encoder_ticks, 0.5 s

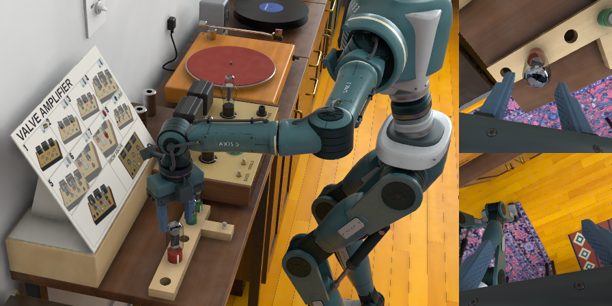R joints 50 117 -33 131 -64 93 -157, 244 -409 1072, 0 0 -100, 0 -100 0, 110. L joints 111 99 -117 82 88 -84 -48, 306 640 895, -1 0 -100, -53 -85 0, 51. Torso joints 382. Base. Camera -240 1680 1848, 32 -77 -55, -91 -41 4
2613,3377,1674,3534,1317,3110,265,110,3311,3169,715,2978,3045,1095,1500,51,382,0,0,2048

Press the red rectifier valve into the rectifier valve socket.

2614,3377,1673,3534,1317,3110,264,110,3256,3135,648,2955,3086,1212,1506,51,382,0,0,2048
